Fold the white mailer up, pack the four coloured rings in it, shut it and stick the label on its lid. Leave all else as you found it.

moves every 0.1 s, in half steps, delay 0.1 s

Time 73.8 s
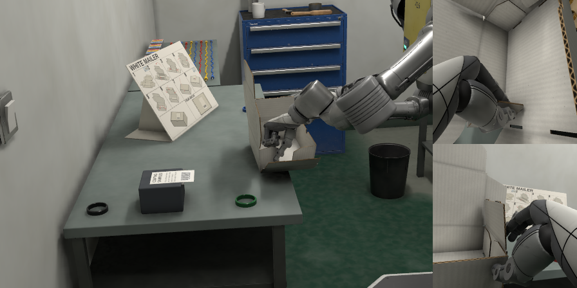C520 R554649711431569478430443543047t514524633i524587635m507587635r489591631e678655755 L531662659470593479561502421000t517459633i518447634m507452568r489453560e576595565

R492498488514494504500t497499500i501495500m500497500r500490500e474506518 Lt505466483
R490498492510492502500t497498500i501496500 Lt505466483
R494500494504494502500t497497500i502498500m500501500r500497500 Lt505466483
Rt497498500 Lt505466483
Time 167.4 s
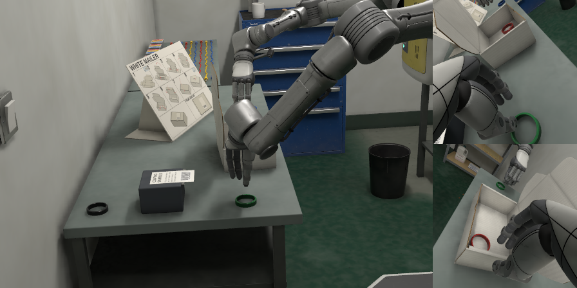C520 R513640726497599486479485403028t515529634i525573635m507573635r488573631e585579813 L507654608500600504517504401028t515471634i525427635m506427635r488427631e574553558

R499506574494508500500
R502502534
R502500506
hold
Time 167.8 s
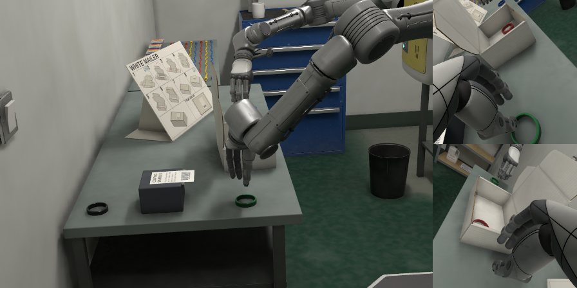C520 R513641736496598483475482405028t515529634i525572635m507573635r488573631e591580817 L507654608499600504517504401028t515471634i525427635m506427635r488427631e574553558

hold
hold
hold
R504500500 L504496502
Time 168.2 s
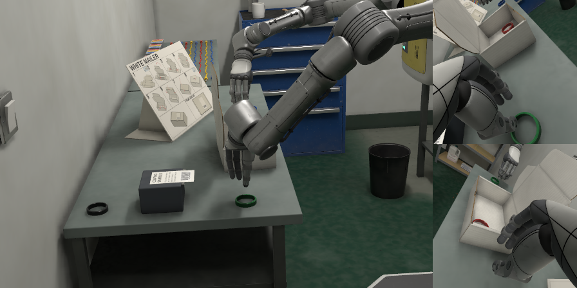C520 R513641736496599483475483405028t515529634i525572635m507573635r488573631e590580816 L507654608500600504517504401028t515471634i525427635m506427635r488427631e574553558

hold
hold
hold
L502514498t500498500i500502500m500503500r500503500
L502530498t500497500i500504500m500505500r500504500
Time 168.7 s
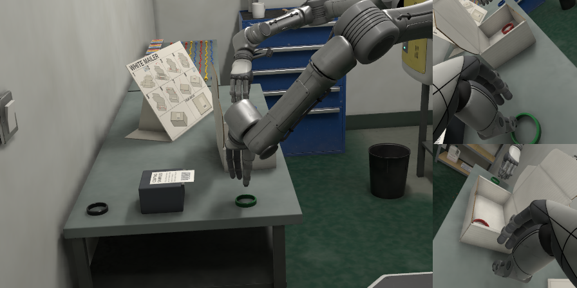C520 R513641736496599483475483405028t515529634i525572635m507573635r488573631e590580816 L507654608499600504517504401028t515471634i525427635m506427635r488427631e574554558

L500538498m500505500r500504500
L500538498t500497500i500504500m500505500r500504500
L502538498t500497500i500504500m500505500r500504500
L502532500i500504500m500505500r500504500
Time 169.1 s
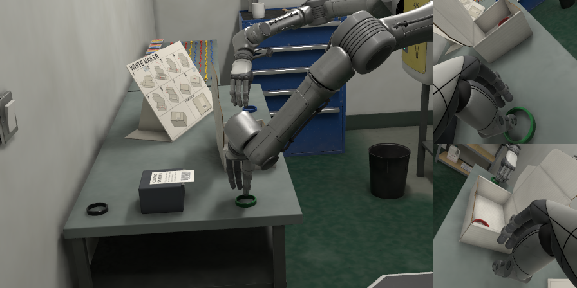C520 R513641736496599483475483405028t515529634i525572635m507573635r488573631e590580816 L507663607500600504516504401018t516468634i525432635m506433635r488432631e573561559

L502518500t500497500i500504500m500505500r500504500
Lt500497500i500504500m500499500r500504500
L502504500i500504500r500504500
Lt500497500i500505500r500504500
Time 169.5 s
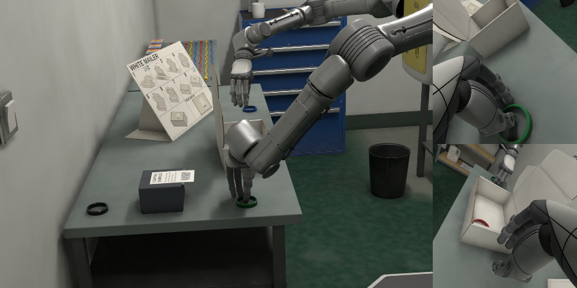C520 R513641736496599483475483405028t515529634i525572635m507573635r488573631e590580816 L507666607499600504517504401012t516465634i525437635m506437635r488437631e572563559

Lt501496500i500505500r500504500
Li500505500r500505500
Lt501495500i500505500r500504500
L502498502t501495500r500503500
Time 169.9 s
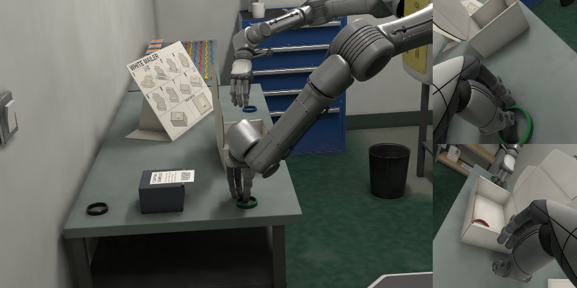C520 R513641735496599483475483405028t515529634i525572635m507573635r488573631e590580816 L507666607500600504517504401009t516464634i525442636m506435635r488442631e572563560

L502464502t501494500
L506426506t500498500
L520418528502498502500t500495498i499504498m500502499r500501500
R506496500 L534430554t501490496i498508497m500503499
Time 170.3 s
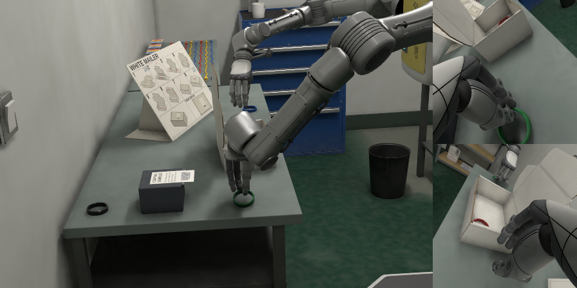C520 R513641735496599483475483405028t515529634i525572635m507573635r488573631e590580816 L507659608499600504517504401005t517460635i525444636m506435635r488445631e574557558

L535446570500496500500t501486495i498507497m500505498
L529458580t501488496m500504499
L525466586500498498500t500501501i500499500m500501501r500499500
L521472590502496498500t500500501m500502501
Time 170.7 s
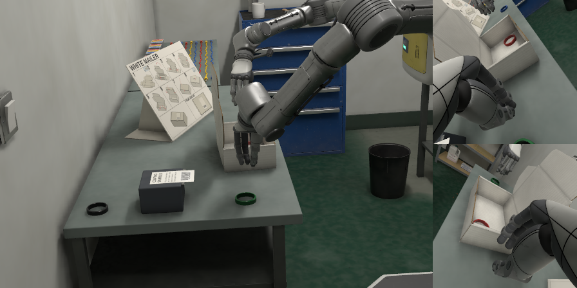C520 R513641735496599483475483405028t515529634i525572635m507573635r488573631e590580816 L514646625499600504519504402000t518455633i524446635m506440634r488445631e574544560

L517476592t500499501m500503501
L515478592500498500500t500497500m500504500
L513480592500498500500i500501500m500504500
L509484592502496500500t500496499i500504499m500500499
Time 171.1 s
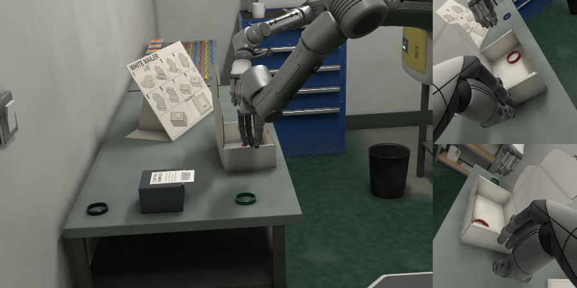C520 R513641735496599483475483405028t515529634i525572635m507573635r488573631e590580816 L517641642499600504521504402000t517456634i525444636m506442635r488444631e570540566

L503488578t500496499m500499500
L502494540t500496499m500499500
L502496508500500502500i499503499
hold
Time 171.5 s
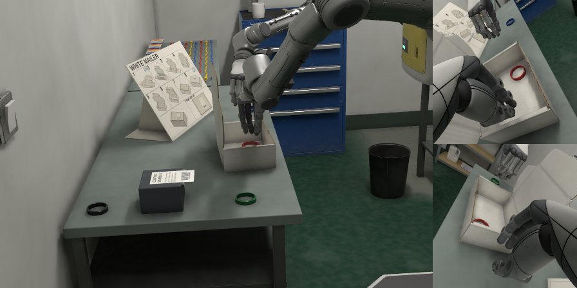C520 R513641736496598483475483405028t515529634i525572635m507573635r488573631e590580816 L518639659499600504523504403000t518455634i526445636m506443635r488444631e564538576

Lt500496499
hold
hold
L506500474t500499499i499501499m500498500r500498500
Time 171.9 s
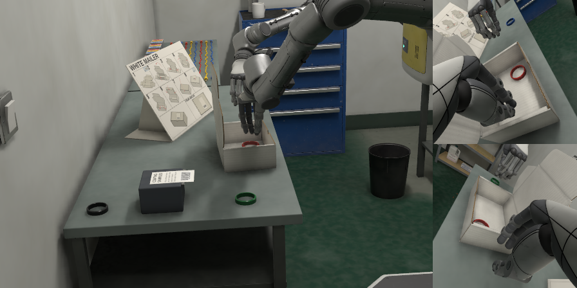C520 R513641735496599483475483405028t515529634i525572635m507573635r488573631e590580816 L518639658499600504523504403000t518455634i525444636m506443635r488444631e564538575

L511504434500502500500t499507500i501493501m500492501r500491501
L509512408500504500500t498514500i500485501m500487501r500487500
L499518402500504500500t497515500i501484500m500487500r500491499
L485520404500504500500i499490499r500490500
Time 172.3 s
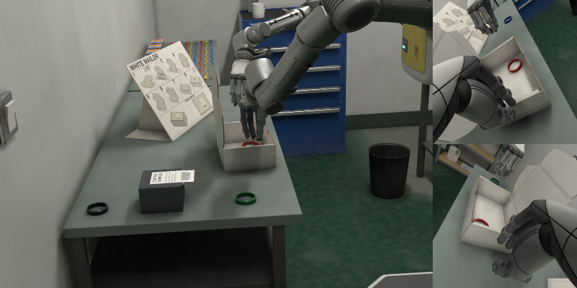C520 R513641736496598483475483405028t515529634i525572635m507573635r488573631e590580816 L519641644499600504521504402014t516464634i526435637m506433636r488434631e571540564

L477518408
L473518410500502500500
L471520414500504500500t500501500
L469532422
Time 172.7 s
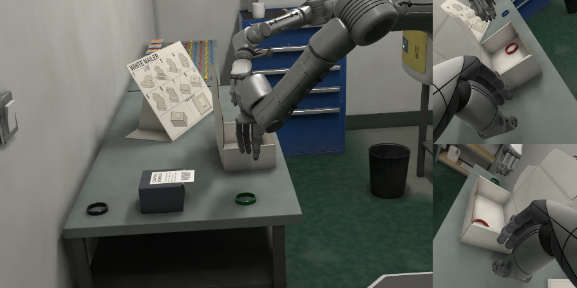C520 R513641735496599483475483405028t515529634i525572635m507573635r488573631e590580816 L514645626499600505519505402027t515471634i525428636m506427635r488427632e575545559

L467550436498502500500
L474544460498504500500
L490520486
hold
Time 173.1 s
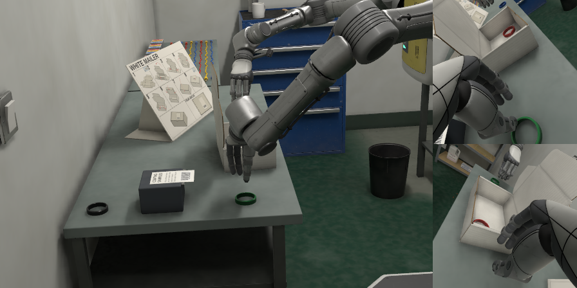C520 R513641735496599483475483405028t515529634i525572635m507573635r488573631e590580816 L507654612499600505516505401027t515471634i525428636m506427635r488427632e574554558

hold
hold
hold
L500500498
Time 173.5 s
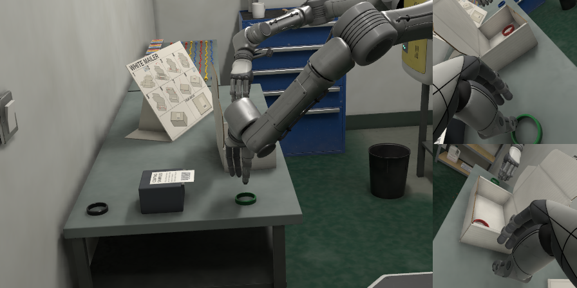C520 R513641735496599483475483405028t515529634i525572635m507573635r488573631e590580816 L507654612499600504516504401027t515471634i525428636m506427635r488427632e574554558

L500500498
hold
L502498500
hold
hold
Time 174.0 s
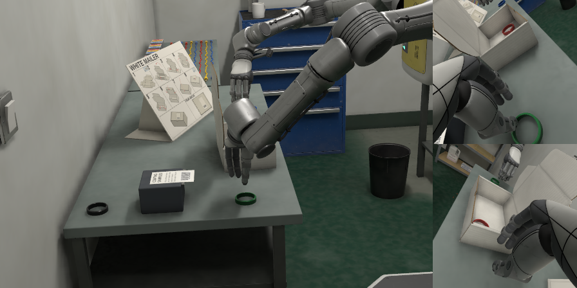C520 R513641735496599483475483405028t515529634i525572635m507573635r488573631e590580816 L507654611499600504516504401027t515471634i525428636m506427635r488427632e573555558

L502516498t500498500i500503500m500501500r500503500
L500532494t501495500i500505500m500504500r500506500
L498538494i500506500
L500538496t501496500i500506500m500504500r500506500
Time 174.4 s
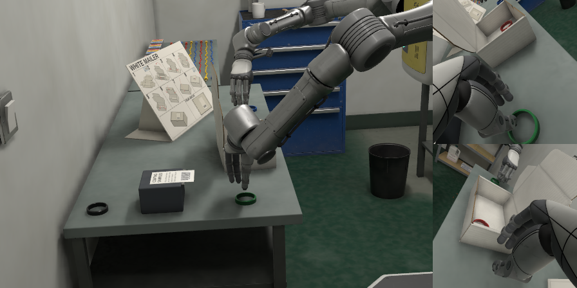C520 R513641735496599483475483405028t515529634i525572635m507573635r488573631e590580816 L506659610499600504516504401021t515468634i525431636m506430635r488431632e573558559

L502538498t501496500i500506500m500504500r500506500
L502534498i500506500m500504500r500506500
L504520500t501496500i500501499m500504500r500506500
L504510500m500504500r500506500
